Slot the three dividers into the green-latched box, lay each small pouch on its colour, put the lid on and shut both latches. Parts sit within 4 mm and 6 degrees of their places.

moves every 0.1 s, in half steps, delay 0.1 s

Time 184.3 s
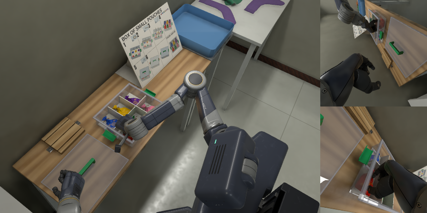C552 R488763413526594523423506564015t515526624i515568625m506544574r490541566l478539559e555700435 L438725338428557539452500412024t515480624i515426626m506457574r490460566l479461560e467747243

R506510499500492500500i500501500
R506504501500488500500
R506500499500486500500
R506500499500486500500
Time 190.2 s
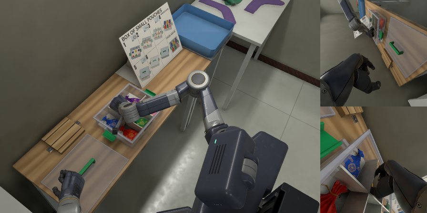C552 R479764446524586544417495556016t515525624i515568626m506544574r490540566l479539560e560701437 L438725338428557539452500412024t515480624i515426626m506457574r490460566l479461560e468747243

R502456500t500501500e505474497
R504442503498498500500e512468498
R516442518492496501500e534472503
R529452540486494502500e559502514
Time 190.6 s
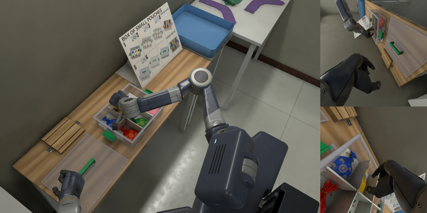C552 R479755446524587544417495555016t515525625i515568626m506544574r490540566l479539560e561696437 L438725338428557539452500412024t515480624i515426626m506457574r490460566l479461560e468747243

R542472562480492501500e576530521
R548494573478492501500
R538510558482492500500
R524516534488494500500
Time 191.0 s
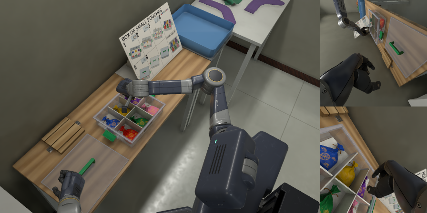C552 R487749458521592533414502551016t516525625i515568626m506544574r490540566l479539560e577699440 L438725338428557539452500412024t515480624i515426626m506457574r490460566l479461560e468747243

R511512512494498501500
R504502503498500500500
hold
hold
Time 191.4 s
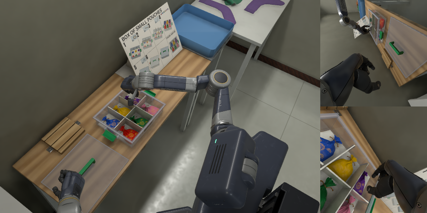C552 R490752462521594527413505548016t516525625i515568626m506544574r490540566l479539560e581702440 L438725338428557539452500412024t515480624i515426626m506457574r490460566l479461560e468747243

hold
hold
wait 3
R502516498
R504532499500498500500
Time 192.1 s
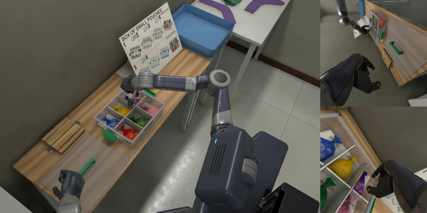C552 R490752462521594528413505549016t516525625i515568626m506544574r490540566l479539560e581702440 L438725338428557539452500412024t515480624i515426626m506457574r490460566l479461560e468747243

R504540499e502520502
R504540499500498500500e500518502
R504534499500498500500e504514501
R502524498
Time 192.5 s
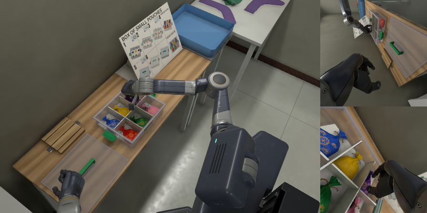C552 R490761462521594528412506547016t516525625i515568626m506544574r490540566l479539560e581706441 L438725338428557539452500412024t515480624i515426626m506457574r490460566l479461560e468747243

R502520500
R500514502500502500500
R501510504500508500500
R501504504500512500500
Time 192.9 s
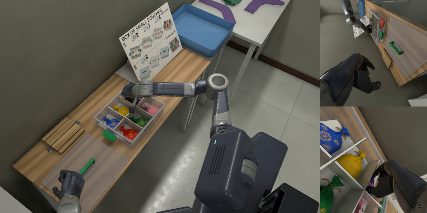C552 R490765462521594527413506548016t515525625i515568626m506544574r490540566l479539560e581708441 L438725338428557539452500412024t515480624i515426626m506457574r490460566l479461560e467748243

R501500506500514500500
R501500506500514500500t499500499i500501500
R501500504
Rt499501499
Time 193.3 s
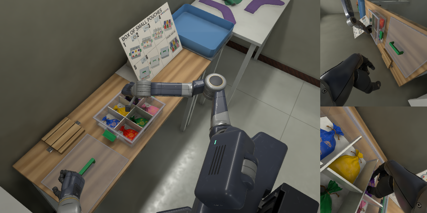C552 R490765464524594525418506557016t515525624i515568625m506544574r490540566l479539560e579708441 L438725338428557539452500412024t515480624i515426626m506457574r490460566l479461560e467748243

hold
hold
R500492500
R500484500i499500500
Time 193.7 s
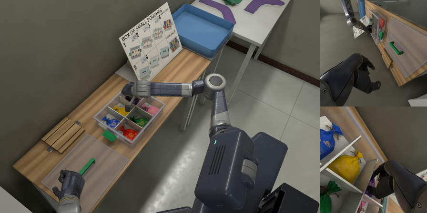C552 R490765464524594525418506557015t514526624i515568625m506544574r490540566l479539560e579709441 L438725338428557539452500412024t515480624i515426626m506457574r490460566l479461560e467748243

R502480498t500500501
R502478498
R502464498e496482499
R502450498e498470498
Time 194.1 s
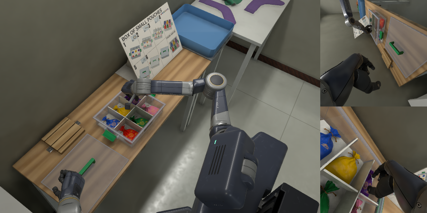C552 R490761464524594525418506557015t514526625i515568626m506544574r490540566l479539560e579707441 L438725338428557539452500412024t515480624i515426626m506457574r490460566l479461560e467748243

R513446492504502501500
R527450479508502501500
R551462465514502500500e541486498
R573480454518502498500e551506499
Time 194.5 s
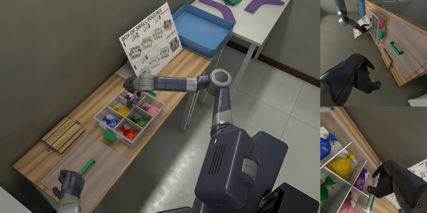C552 R494750461523593529418503557015t514526625i515568626m506544574r490540566l479539560e581701440 L438725338428557539452500412024t515480624i515426626m506457574r490460566l479461560e468748243

R578498450518502498500e551506497
R571508453516502498500
R551516467512502498500
R531518480508502497500
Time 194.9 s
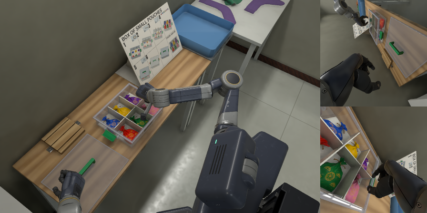C552 R510750451524588541419495558015t514526625i515568626m506544574r490540566l479539560e593701439 L438725338428557539452500412024t515480624i515426626m506457574r490460566l479461560e467748243

R516514490
hold
R502500498500500500500
hold
hold
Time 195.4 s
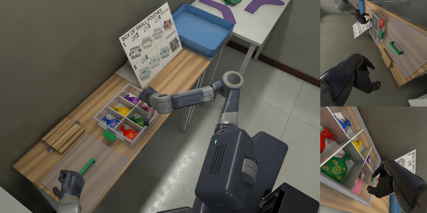C552 R512752450526587543419495559015t514526625i515568626m506544574r490540566l479539560e595702439 L438725338428557539452500412024t515480624i515426626m506457574r490460566l479461560e467747243

R502516498
R502534498500498500500
R502544500e498516502
R504544501500498500500e500516502
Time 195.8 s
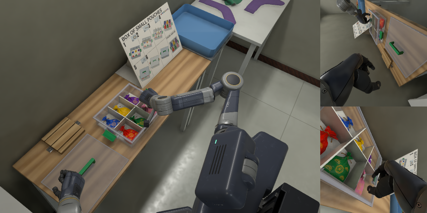C552 R512756450525587543419495558015t514526625i515568626m506544574r490540566l479539560e595704439 L438725338428557539452500412024t515480624i515426626m506457574r490460566l479461560e467747243

R504534499
R502524498
R500518498500498500500
R499514496
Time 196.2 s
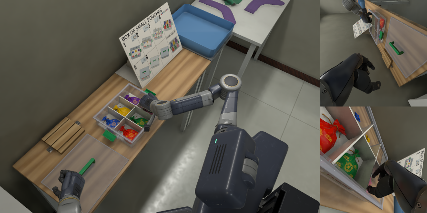C552 R513763450525587543418495558015t514526625i515568626m506544574r490540566l479539560e595707440 L438725338428557539452500412024t515480624i515426626m506457574r490460566l479461560e468747243

R497506495500496500500
R495502493500496500500t501499500
hold
hold
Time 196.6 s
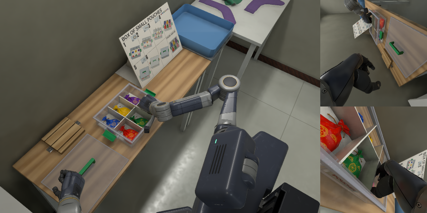C552 R512765449524587544417495556015t514526625i515568626m506544574r490540566l479539560e594708440 L438725338428557539452500412024t515480624i515426626m506457574r490460566l479461560e468747243

Rt502499500
Rt502500499
L502498500500498498500t500496500i500504500
R502492498 L503492508497492492500t500495499i500506499m500500499
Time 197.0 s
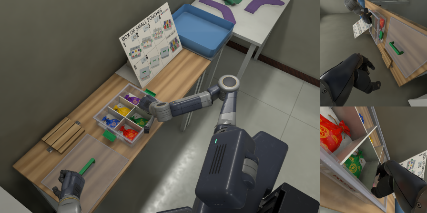C552 R511765449524587544417495555015t515525624i515568626m506544574r490540566l479539560e594708440 L438725338428557539452500412024t515480624i515426626m506457574r490460566l479461560e468747243

R502484498t501499500 L506488517492484485500t500497500i500503500m499500500
R502480500 L509490525491478481500t500495499i500506499
R502474500t499500501 L510496530491474479500t500500501i500499500m500500501
R500460498e500474498 L510500530493474477500i500499500
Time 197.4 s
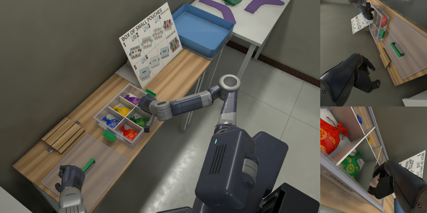C552 R512763449524587544417495555016t516525624i515568626m506544574r490540566l479539560e594707440 L439724341430566529462500408017t515476624i515431625m506457574r490460566l479461560e461739247

R500444498500498500500 L508502529495474477500
R504438501502488498500 L508504529495474475500t500501500
R508440503506478497500 L508506529495474475500
R511444510509472495500 L508508527497476475500
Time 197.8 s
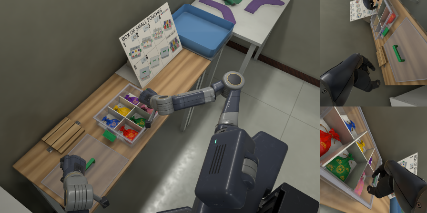C552 R512752449523586545415495552016t515525625i515568626m506544574r490540566l479539560e597701439 L440725347440579512481500402018t515476625i515430625m506457575r490460566l479461560e454730257

R516450516509468495500t500497500i500503500e555476479 L506510527499476476500
R519454521509466495500t500494500i500506500e566482475 L505514525499474476500
R523458525509466495500e564492473 L505514525499474476500
R526462532508466497500e567502469 L505514523501474476500
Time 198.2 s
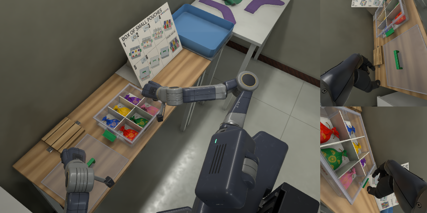C552 R514741453514582555405496531019t515523625i515571626m506544574r490540566l479539560e609696434 L442728353455589500500500400019t515477625i515430625m506457575r490460566l479461560e451726266

R529464536508466497500e567506467 L505516523503474476500
R531470537510466497500e561516468 L505518521506476475500
R531472539510466499500e555520469 L503520519506476475500
R531476541510466499500e546524472 L502522516507474477500
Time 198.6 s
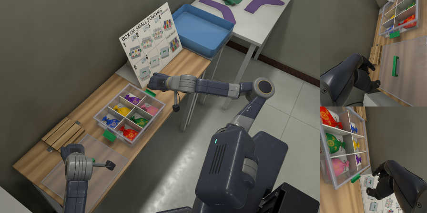C552 R520733461501578563400497505024t515519625i515574626m506544574r490540566l479539560e623697427 L444732358473596495520500402019t515477625i515430625m506457575r490460566l479461560e450726272

R533478541512466500500 L504522517509474477500
R533480541512464502500 L502522514509474477500e503518506
R534480543510464501500 L502524512509474477500
R534482545510466501500 L503524510511476477500
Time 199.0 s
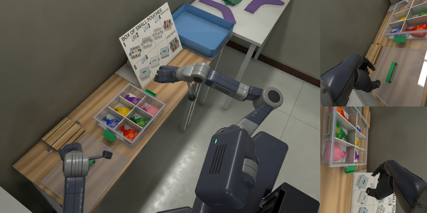C552 R526728470484573567402497479024t515519625i515574626m506544574r490540566l479539560e632705421 L445737362492600497539500408019t515477625i515430625m506457575r490460566l479461560e451730275

R532486543512466502500e495548503 L501524510513476480500
R532488543512466502500 L499526508515474480500
R534488545512466504500 L501528504515474480500
R534492545510464503500 L501528504515474480500
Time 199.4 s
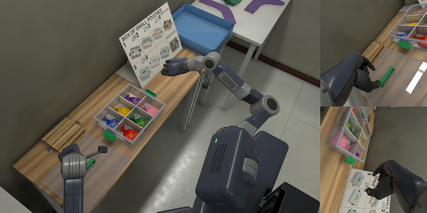C552 R533725480466567566411498455024t515519625i515574626m506544574r490540566l479539560e632717421 L446743365509599506556500417019t515477625i515430625m506457575r490460566l479461560e453736275

R534494545510466503500 L501528504517474480500
R534496547509466505500e468506524 L500530500519474482500
R532498545509466505500e466494526 L500530498518474484500
R526502534507472505500 L500530498518476484500
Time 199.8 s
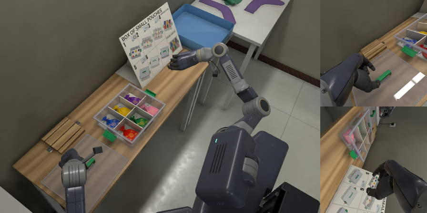C552 R539724490446561558426499433024t515519625i515574626m506544574r490540566l479539560e626722425 L446749367521595521571500430019t515477625i515430625m506457575r490460566l479461560e457747273

R517506523506480503500 L501530496518476484500
R509506511504490503500 L501528494518478486500
R504500503502498500500 L501522496516482490500
L501510496509490495500
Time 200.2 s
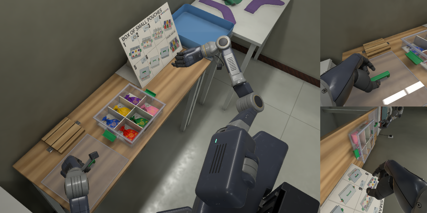C552 R543725496436557551438499422024t515519625i515574626m506544574r490540566l479539560e621722429 L446756368526589538583500443019t515477625i515430625m506457575r490460566l479461560e465758270

hold
L500500498
hold
hold
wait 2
